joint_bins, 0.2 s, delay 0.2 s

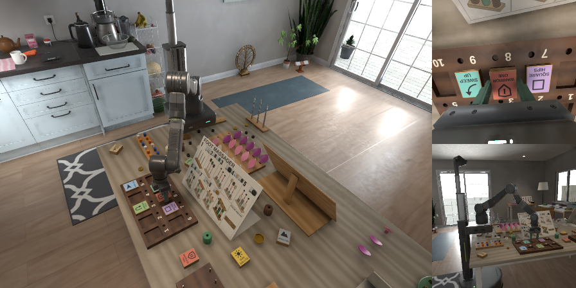R joints 35 68 61 0 51 -125, 534 -418 47, -1 0 -100, 100 0 -1, 53. Torso joints 532. Base. Camera 1301 -629 1042, -63 42 -65, 53 84 3

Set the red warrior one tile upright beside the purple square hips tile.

128 130 128 128 127 128 97 128 128 128 128
